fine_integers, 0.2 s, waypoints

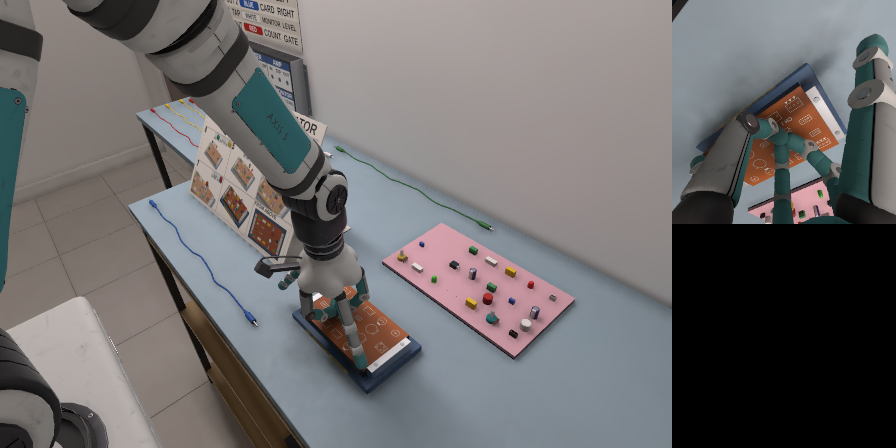R 471 85 840, 5 1 -100, 100 -2 5, 0, tips 0 -6 134, 107 -35 135, 6 5 135, -7 5 134, -107 -34 135. Base. Camera 195 -317 1403, 47 64 -61, 77 -63 -7
47149,8499,84043,22154,21822,623,0,0,-646,13358,10657,-3467,13466,568,462,13537,-686,509,13438,-10653,-3440,13494,0,0,0

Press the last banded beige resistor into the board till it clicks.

47160,8464,85011,22156,21821,616,4,0,-697,13205,10799,-3520,13372,369,502,13373,-433,606,13231,-10988,-3529,13220,-2,-5,1
